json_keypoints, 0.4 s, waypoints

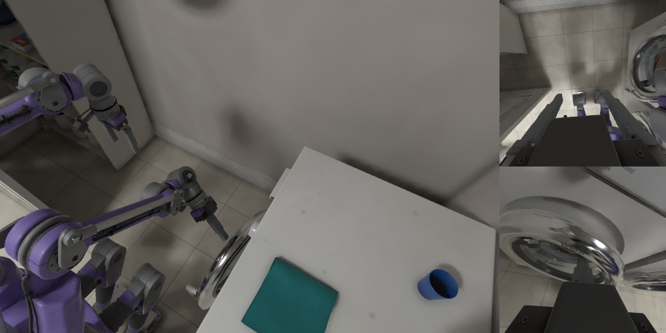R 384 -335 634, -18 -73 -66, -95 -4 31, 0. L 426 52 831, 0 0 -100, 0 -100 0, 80. Camera 123 -547 1527, 51 26 -82, 49 -87 3
{"right": {"points": [406.0, -247.2, 713.2, 393.8, -334.5, 631.2, 374.8, -335.4, 637.4]}, "left": {"points": [426.0, 51.6, 951.2, 425.5, 1.5, 831.2, 425.6, 101.5, 831.1]}}

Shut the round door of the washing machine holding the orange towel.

{"right": {"points": [374.0, -288.4, 702.3, 379.3, -386.5, 632.6, 359.7, -388.2, 636.3]}, "left": {"points": [426.0, 51.5, 951.1, 425.6, 1.5, 831.2, 425.7, 101.5, 831.1]}}
